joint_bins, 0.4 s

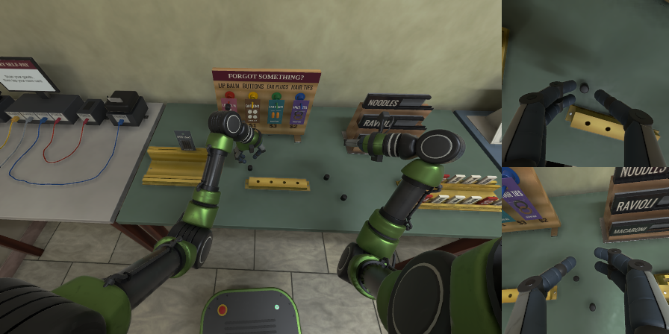R joints 34 17 129 62 -111 87, 551 -370 203, 70 -6 -71, -9 -100 0, 26, tips 0 -22 145, 12 21 146, -12 21 146. L joints -20 27 96 31 -92 126, 613 -23 72, 16 0 -99, 17 -99 3, 26, tips 0 22 145, 12 -21 147, -12 -22 146. Torso joints 506. Base. Head -3 54. Camera 107 -5 703, 59 -3 -81, -5 -100 0

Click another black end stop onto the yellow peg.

128 128 128 128 128 128 54 128 128 128 128 128 128 128 128 128 129 136 105 134 123 133 53 128 128 128 128 128 128 128 128 128 128 128 128 128 128 128
